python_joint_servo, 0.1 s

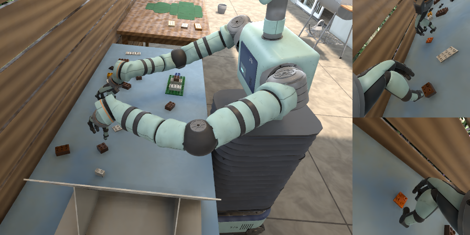R joints 66 18 -35 60 44 -93 89, 679 -111 776, -5 6 -100, 93 -37 -7, 27, tips 13 12 91, 13 66 92, 5 37 62. L joints 78 46 -66 69 100 -54 5, 662 136 828, 0 0 -100, -71 70 0, 40, tips 13 -13 104, 18 -66 105, 3 -66 105. Torso joints 186. Base. Camera 485 764 1448, -11 -75 -65, -99 8 9
right.servo_j([1.153, 0.310, -0.613, 1.039, 0.771, -1.630, 1.548])
right.gripper.move(0.027)
right.move_thumb(0.013, 0.012, 0.091)
right.move_index(0.013, 0.066, 0.092)
right.move_middle(0.005, 0.037, 0.062)
left.servo_j([1.367, 0.802, -1.160, 1.201, 1.747, -0.943, 0.093])
left.gripper.move(0.040)
left.move_thumb(0.013, -0.013, 0.104)
left.move_index(0.018, -0.066, 0.105)
left.move_middle(0.003, -0.066, 0.105)
torso.move(0.186)
base.move(0.000, 0.000, 0.000)

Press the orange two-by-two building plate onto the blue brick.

right.servo_j([1.190, 0.281, -0.626, 0.952, 0.743, -1.573, 1.538])
right.gripper.move(0.026)
right.move_index(0.013, 0.066, 0.091)
right.move_middle(0.005, 0.037, 0.063)
left.servo_j([1.367, 0.802, -1.160, 1.202, 1.747, -0.943, 0.093])
